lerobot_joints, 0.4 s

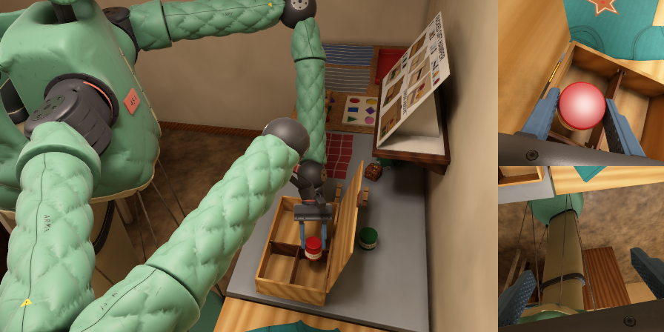R joints 108 80 -108 138 116 -95 -109, 419 -349 498, -41 11 -90, -22 -98 -1, 110. L joints 93 7 -140 102 -134 0 -145, 594 -179 140, -9 -65 -76, -99 13 1, 49. Torso joints 932. Base. Camera 451 -941 1129, -2 76 -65, 99 -6 -10
{"right_j1.pos": 108.1, "right_j2.pos": 79.7, "right_j3.pos": -107.8, "right_j4.pos": 138.4, "right_j5.pos": 115.8, "right_j6.pos": -95.1, "right_j7.pos": -108.6, "right_grip.pos": 100, "left_j1.pos": 92.9, "left_j2.pos": 7.4, "left_j3.pos": -139.6, "left_j4.pos": 102.1, "left_j5.pos": -134.0, "left_j6.pos": 0.4, "left_j7.pos": -145.3, "left_grip.pos": 45, "t1.pos": 932.2, "forward.pos": 0.0, "left.pos": 0.0, "turn_left.pos": 0.0}

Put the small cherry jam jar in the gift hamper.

{"right_j1.pos": 108.1, "right_j2.pos": 79.7, "right_j3.pos": -107.8, "right_j4.pos": 138.4, "right_j5.pos": 115.8, "right_j6.pos": -95.2, "right_j7.pos": -108.7, "right_grip.pos": 100, "left_j1.pos": 89.0, "left_j2.pos": 8.1, "left_j3.pos": -138.8, "left_j4.pos": 99.4, "left_j5.pos": -135.7, "left_j6.pos": 0.7, "left_j7.pos": -147.0, "left_grip.pos": 42, "t1.pos": 932.2, "forward.pos": 0.0, "left.pos": 0.0, "turn_left.pos": 0.0}
